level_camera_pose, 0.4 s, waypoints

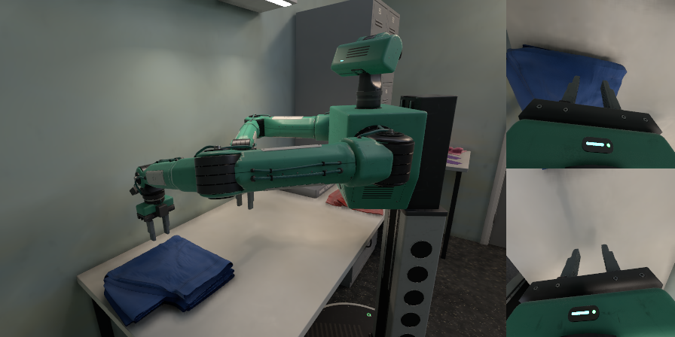R -47 410 911, 0 100 0, -79 0 62, 43. L -336 460 808, 0 100 0, 62 0 79, 42. Base. Camera 572, -1 29 96, 100 4 0
R488602478500600500421500562043 L416615452500600500562500579042 B500500500

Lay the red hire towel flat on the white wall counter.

R488603478500600500421500562043 L418609451500600500562500579042
